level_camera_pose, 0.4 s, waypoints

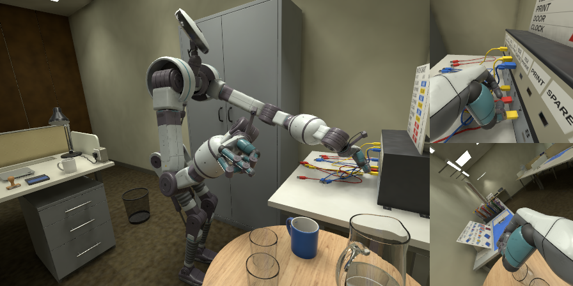R 75 208 503, 38 34 -86, -92 0 -40, 0, tips 30 55 100, 26 60 154, 8 54 93. L 687 411 921, 52 81 -28, -47 -1 -88, 0, tips 23 -43 133, 27 -71 136, 9 -55 91. Base. Camera 1251, -2 24 97, 100 7 0
R519552376538534414408500460000t500500500i500500500m500500500 L672603480552581472453499412000t500500500i500500500m500500500 B500500500

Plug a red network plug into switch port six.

Rt500500499i500499500 L674603478t504479489i504519488m500501493
